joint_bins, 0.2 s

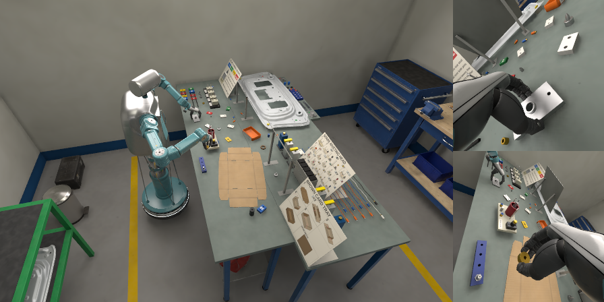R joints 63 83 -54 114 104 -62 -25, 413 -336 248, -1 0 -100, 62 78 0, 18, tips 15 29 124, 24 63 125, 7 62 125. L joints 64 72 -101 112 19 -43 84, 426 355 15, 1 -1 -100, -100 -9 -1, 52, tips 15 -13 124, 24 -80 125, 6 -80 125. Torso joints 381. Base. Camera 209 -1655 1466, 18 70 -69, 97 -25 0

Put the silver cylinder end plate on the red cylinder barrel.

128 128 128 128 128 128 128 9 128 128 128 128 128 128 128 128 128 130 130 129 131 131 126 126 98 128 134 131 128 126 129 128 126 129 128 128 128 128
